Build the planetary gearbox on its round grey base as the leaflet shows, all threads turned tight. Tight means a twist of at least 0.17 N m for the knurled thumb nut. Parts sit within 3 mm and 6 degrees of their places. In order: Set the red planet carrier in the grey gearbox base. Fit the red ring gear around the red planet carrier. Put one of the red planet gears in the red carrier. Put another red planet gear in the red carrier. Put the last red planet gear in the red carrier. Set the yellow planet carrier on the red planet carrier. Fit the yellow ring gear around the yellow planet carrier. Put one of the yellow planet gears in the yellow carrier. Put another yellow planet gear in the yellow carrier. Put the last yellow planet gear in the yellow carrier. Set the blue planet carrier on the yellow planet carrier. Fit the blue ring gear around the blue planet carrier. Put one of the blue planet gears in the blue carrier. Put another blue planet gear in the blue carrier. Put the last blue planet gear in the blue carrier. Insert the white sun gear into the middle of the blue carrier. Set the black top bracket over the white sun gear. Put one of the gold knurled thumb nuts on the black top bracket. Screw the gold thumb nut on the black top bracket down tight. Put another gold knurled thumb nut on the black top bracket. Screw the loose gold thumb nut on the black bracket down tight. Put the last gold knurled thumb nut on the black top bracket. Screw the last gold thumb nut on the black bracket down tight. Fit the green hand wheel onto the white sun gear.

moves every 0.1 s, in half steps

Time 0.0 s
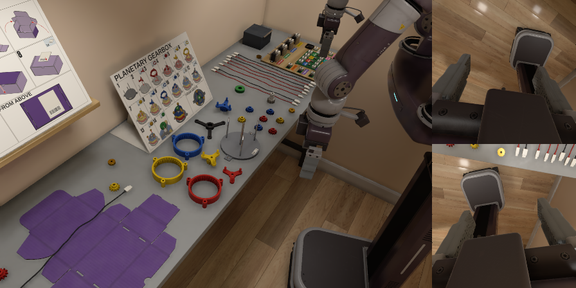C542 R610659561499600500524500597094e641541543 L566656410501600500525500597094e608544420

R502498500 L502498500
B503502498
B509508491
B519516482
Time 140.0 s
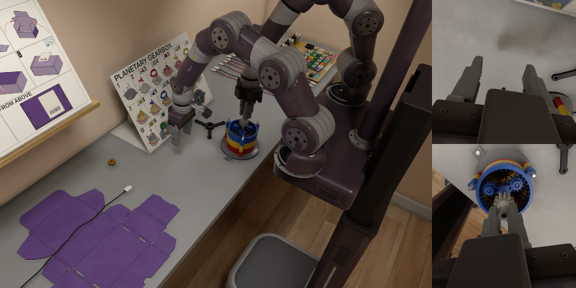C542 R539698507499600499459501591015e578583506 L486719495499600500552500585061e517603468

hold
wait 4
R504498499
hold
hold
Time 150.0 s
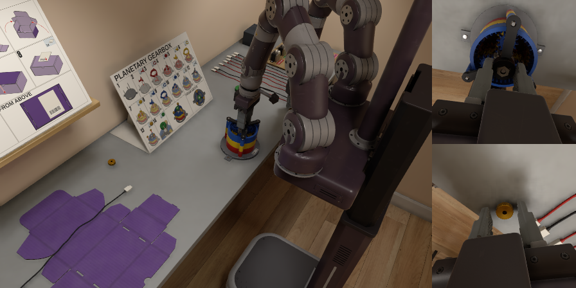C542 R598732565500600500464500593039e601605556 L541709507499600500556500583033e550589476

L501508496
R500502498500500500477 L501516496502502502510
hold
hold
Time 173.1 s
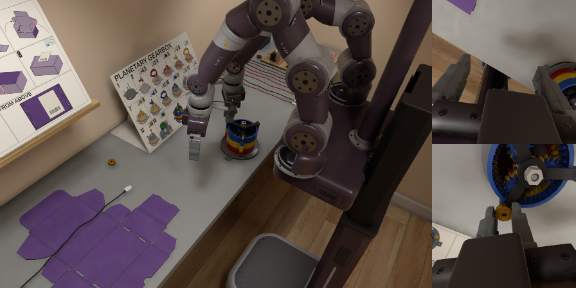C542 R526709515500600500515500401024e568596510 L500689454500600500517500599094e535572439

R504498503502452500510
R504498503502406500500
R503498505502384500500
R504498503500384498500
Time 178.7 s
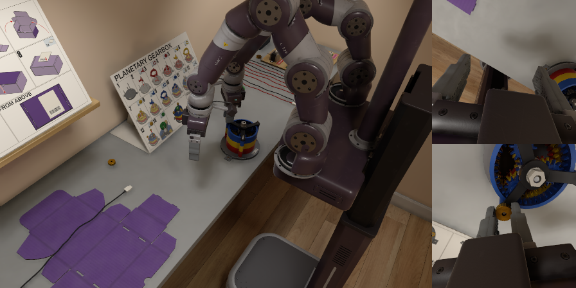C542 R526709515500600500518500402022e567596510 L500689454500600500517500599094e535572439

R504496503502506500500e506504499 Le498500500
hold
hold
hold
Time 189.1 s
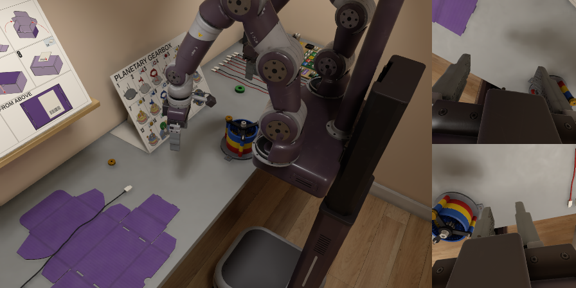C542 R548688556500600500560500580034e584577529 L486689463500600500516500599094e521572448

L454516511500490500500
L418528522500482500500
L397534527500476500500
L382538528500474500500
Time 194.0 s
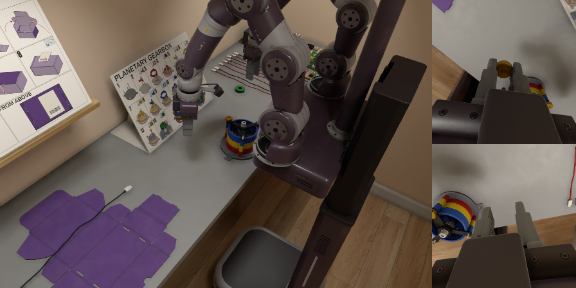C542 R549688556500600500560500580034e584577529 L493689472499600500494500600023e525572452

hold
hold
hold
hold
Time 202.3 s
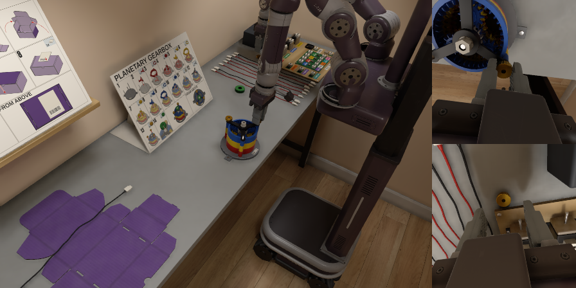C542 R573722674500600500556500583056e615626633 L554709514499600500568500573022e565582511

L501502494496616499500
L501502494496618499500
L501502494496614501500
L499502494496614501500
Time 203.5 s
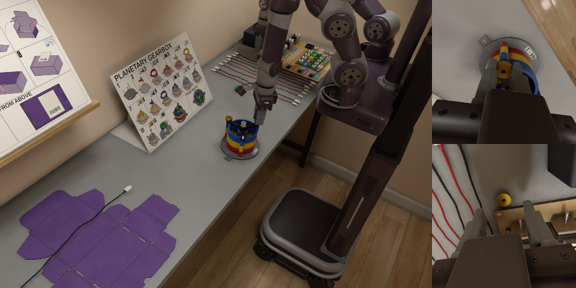C542 R573722674500600500556500583056e615626633 L555710514500600500505500400022e564583511

L499500496498506502500
hold
hold
L499500496500458502511
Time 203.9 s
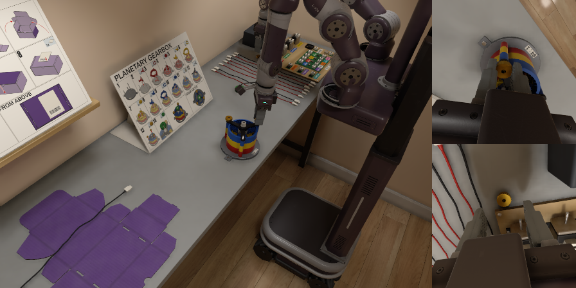C542 R573722674500600500556500583056e615626633 L555709514500600500502500400022e564583512

L499500496500414502500
L501500496500394502500
L502500498500392500500
L504500499502394500500
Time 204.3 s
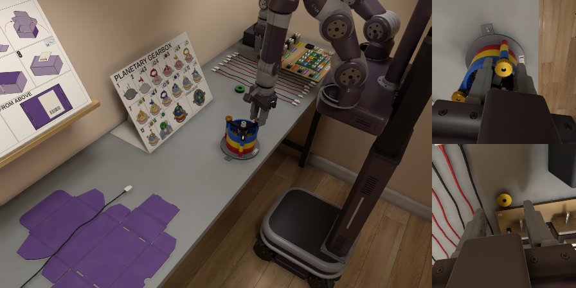C542 R573722674500600500556500583056e615626633 L554710514500600499565500424033e564583512

L504500499502394502500
L502500498502394502500
L502500498502394500500
L502500498502392500500
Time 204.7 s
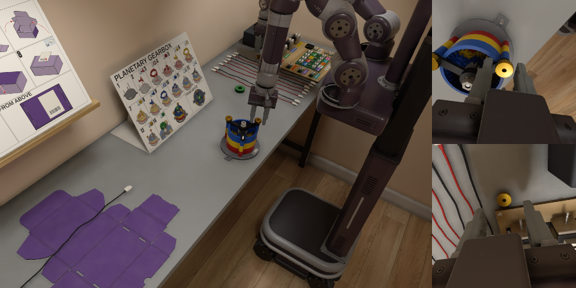C542 R573722674500600500556500583056e615626633 L554710514499600500600501491033e564583511

L502500498502394500500
L504500499502394500500
L502498500502392500500
L502498500500394500500
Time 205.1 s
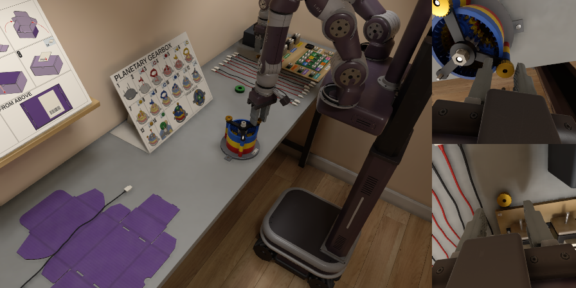C542 R573722674500600500556500583056e615626633 L554710514499600500577501564033e564583511

L502500498500394500500
L502500498502394502500
L502500498502394502500
L504500499502394500500
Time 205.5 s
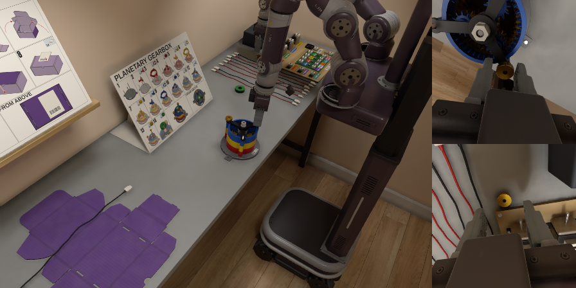C542 R573722674500600500556500583056e615626633 L554710514499600499511501599033e565583511

L504500501502394500500
L504500501502394500500
L502498498502400502500
L502498498500436502500
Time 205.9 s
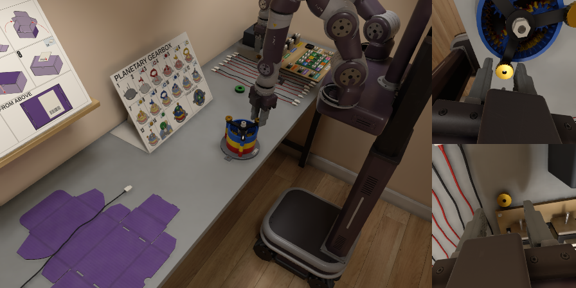C542 R573722674500600500556500583056e615626633 L554710514499600499439500580033e566583511

L504500499500484500481
L502500498500544500500
L500500498500590500500
L503500496498614498500
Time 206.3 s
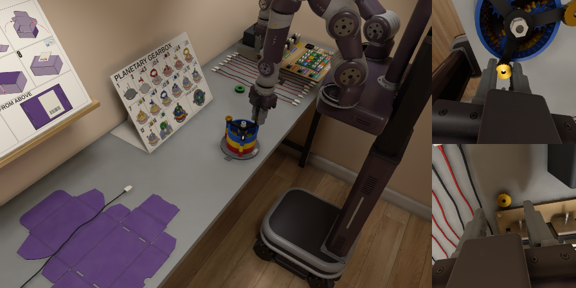C542 R573722674500600500556500583056e615626633 L554710514499600499456500590022e566583511

L503500496498620498500
L503500496498620500500
L503500494496618499490
L503500494496620499500
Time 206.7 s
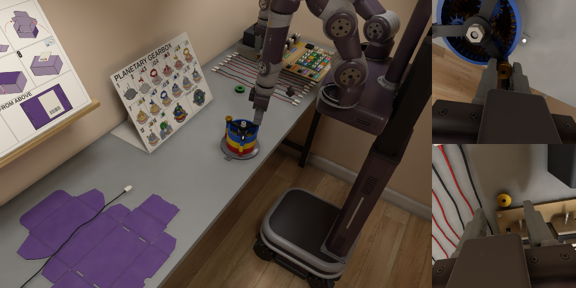C542 R573722674500600500556500583056e615626633 L554710514499600500538500593022e565583511

L503500494496618499500
L503498494496620499500
L501498494494618499500
L501498494496620501500
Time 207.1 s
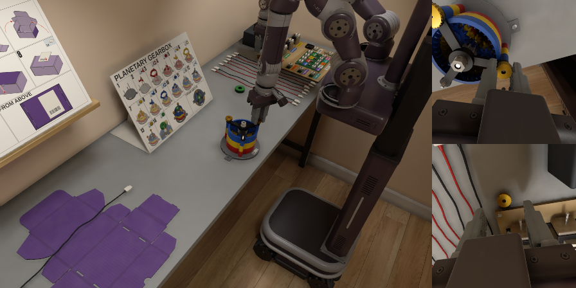C542 R573722674500600500556500583056e615626633 L554710514500600501594500535022e564583511

L501498494496620501500
L501498494496620501500
L499498494496618501500
L499498494496620499500
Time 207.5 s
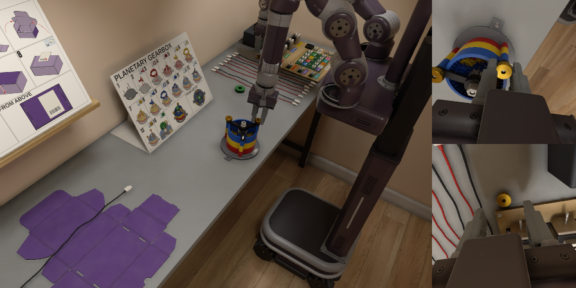C542 R573722674500600500556500583056e615626633 L554710514500600500593501463022e565583511

L499498494496620499500
L499498494498618502500
L499498494498618502500
L497498495498620502500
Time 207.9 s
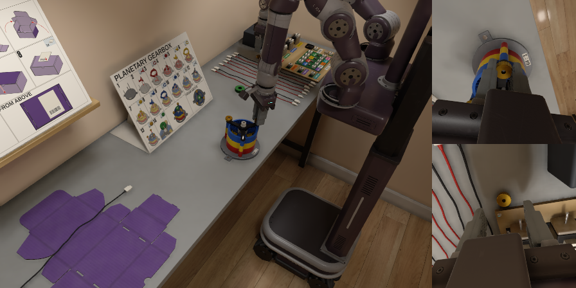C542 R573722674500600500556500583056e615626633 L555710514500600500524500403022e564583511

L497498495498618502500
L497498495498620502500
L499498496498618502500
L499498496498618502500
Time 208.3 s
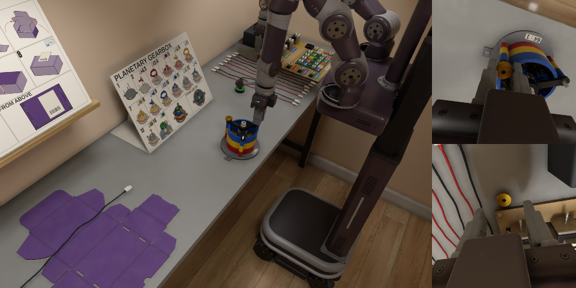C542 R573722674500600500556500583056e615626633 L555710514501600500444501417022e563583511

L499498496498618502500
L499498496497620504500
L499498496497612504500
L498498498498572502500
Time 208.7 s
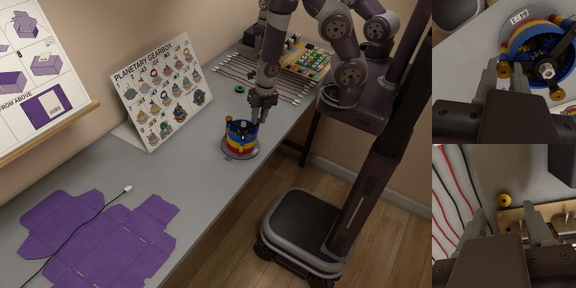C542 R573722674500600500556500583056e615626633 L555710514501600500403501476022e563583512

L498498498498530502500
hold
hold
L499498496500458502511
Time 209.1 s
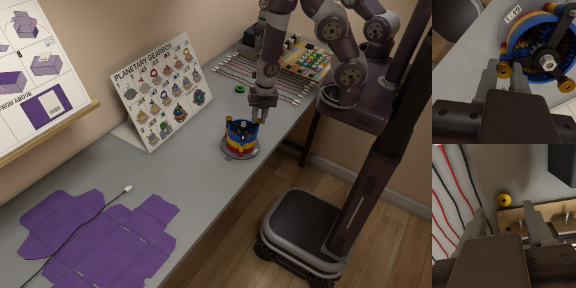C542 R573722674500600500556500583056e615626633 L555710514501600499400501497022e562583512

L499498496500414502500
L503500496500394502500
L504500499502394502500
L504500499502394502500
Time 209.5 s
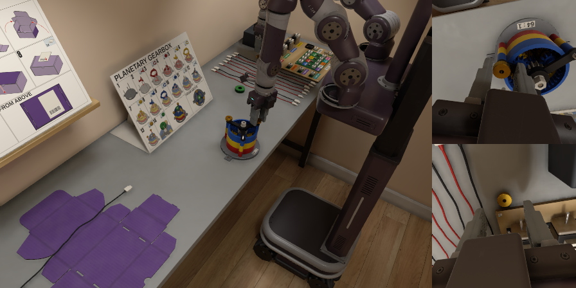C542 R573722674500600500556500583056e615626633 L554710513500600499418500442033e563583512

L504498499502392500500
L504500499502392500500
L502500498502392500500
L502500498502392502500
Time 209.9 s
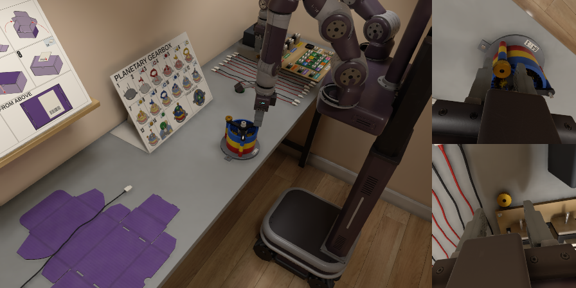C542 R573722674500600500556500583056e615626633 L554710514500600500492500400033e564583511

L502498498500392502500
L502498498500392500500
L504500499502394500500
L502502500502394500500
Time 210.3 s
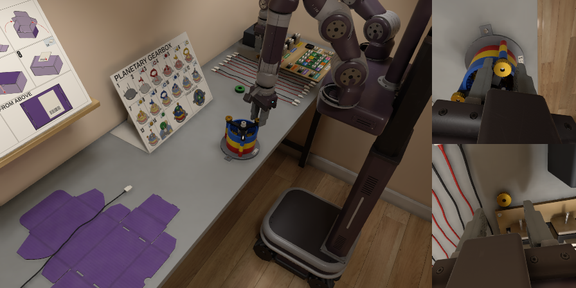C542 R573722674500600500556500583056e615626633 L554710514500600500564500423033e564583511

L502500498502392500500
L504498499502394500500
L504498499502394502500
L504500501500394502500
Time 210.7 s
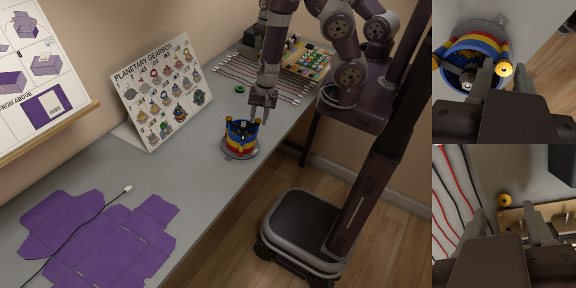C542 R573722674500600500556500583056e615626633 L554710514499600500600501490033e565583511

L504500499500394500500
L502500498502394500500
L500500498502392500500
L502500500502392500500
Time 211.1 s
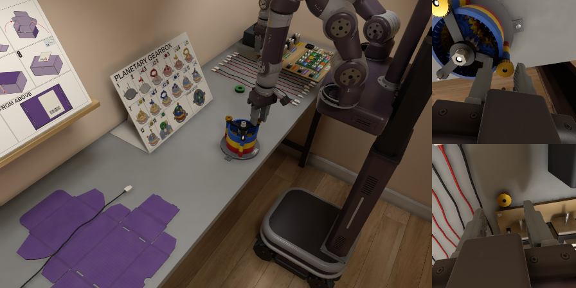C542 R573722674500600500556500583056e615626633 L554710513499600499578501563033e565583511

L504500501502394500500
L502500500502392502500
L502498498502400502500
L504498499500436500500
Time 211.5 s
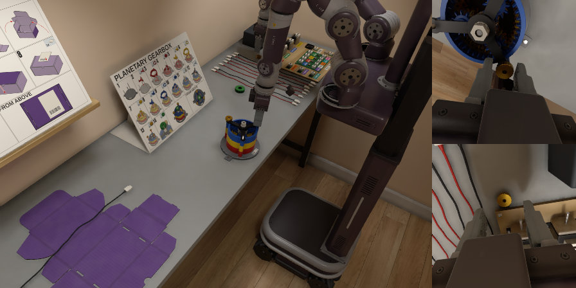C542 R573722674500600500556500583056e615626633 L554710514499600499513501599033e566583511

L504500499500484500481
L502500498500544500500
L502500498500590500500
L503498494498614498500
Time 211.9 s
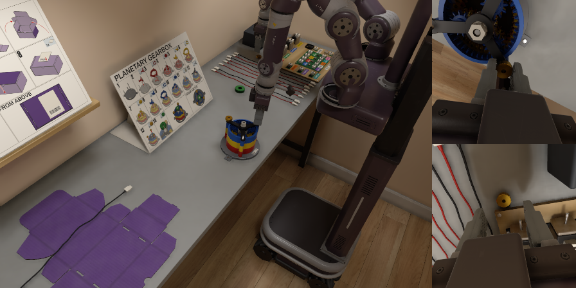C542 R573722674500600500556500583056e615626633 L554710514499600500532501595023e566583511

L503498494498618498500
L503498494498620500500
L501498496498620500500
L501498496498616500500
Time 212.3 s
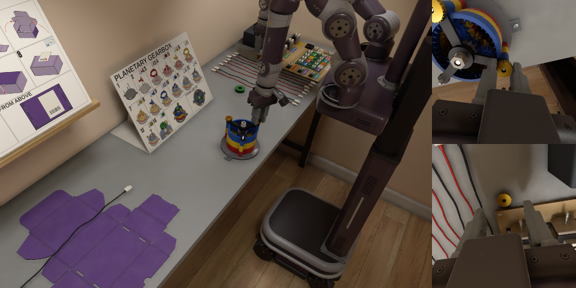C542 R573722674500600500556500583056e615626633 L554710514500600500592500540022e564583511

L501498496498618500500
L501498496498620502500
L501498496498618502500
L501498496496620501500
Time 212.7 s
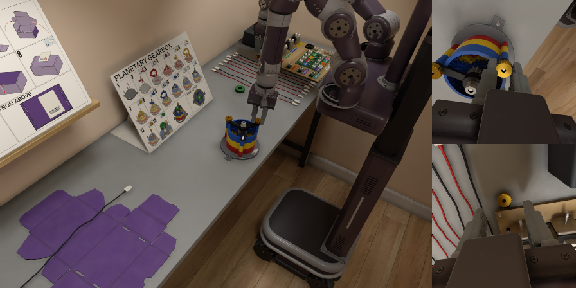C542 R573722674500600500556500583056e615626633 L554710514500600500591501458022e564583511

L503498496496618499500
L503498496498618500500
L503498496498618500500
L503498496498620500500
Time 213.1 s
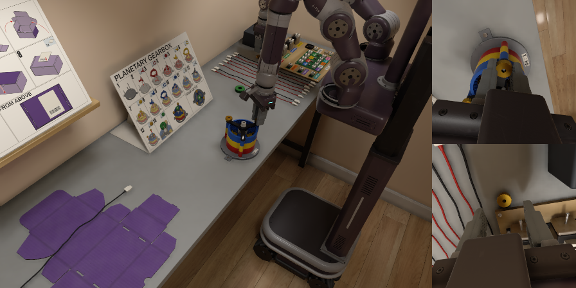C542 R573722674500600500556500583056e615626633 L554710514500600500531500405022e564583511

L503498494498620500500
L503498494498618500500
L503498494496620501500
L503498494496618501500
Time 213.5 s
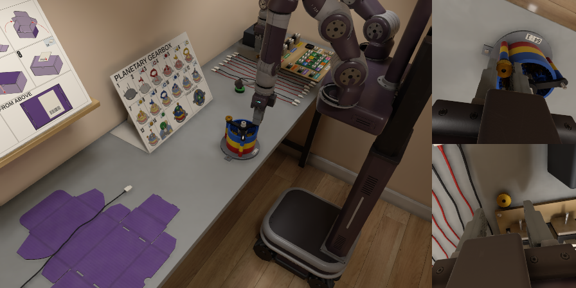C542 R573722674500600500556500583056e615626633 L554710514500600500449500414022e564583512

L501498494498618502500
L501498494498618500500
L501498494498618502500
L501498492498618502500
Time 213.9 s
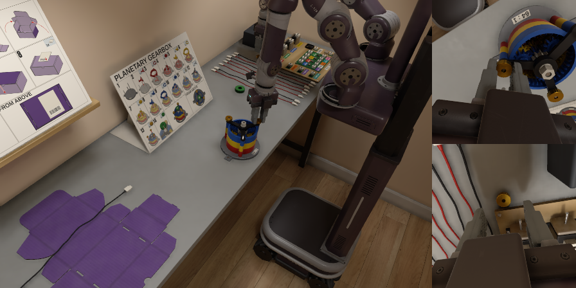C542 R573722674500600500556500583056e615626633 L555710514501600500402501481022e563583512

L499498492498618502500
L499498492498618502500
L499498494498612502500
L499498494497572504500
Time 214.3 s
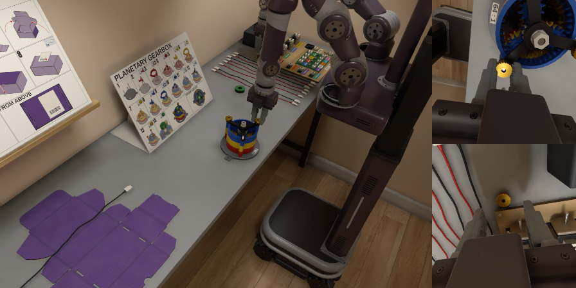C542 R573722674500600500556501583056e615626633 L555710514501600500414501551022e563583512

hold
hold
hold
L499498494500454502511
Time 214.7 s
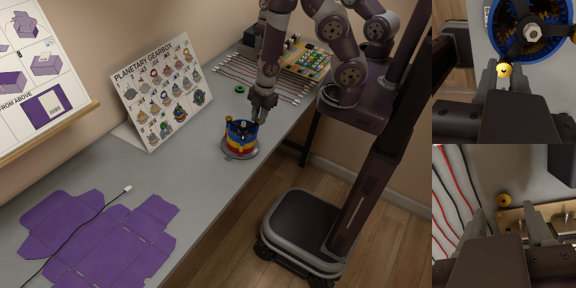C542 R573722674500600500556500583056e615626633 L555710514501600499427501568022e563583512

L499498494500408502500
L499498494500386502500
L503502496500384502500
L504502499502382502500
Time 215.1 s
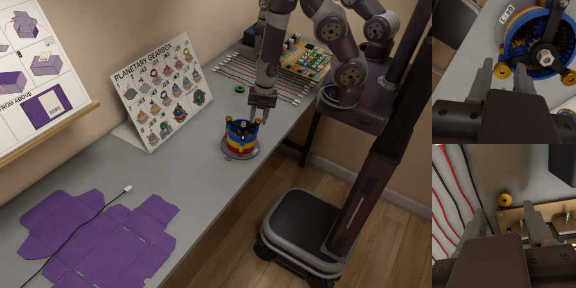C542 R573722674500600500556500583056e614626633 L554710513500600499401501512033e562582512

L504500499502384502500
L504498499502386502500
L502498498502384500500
L502498500502384500500
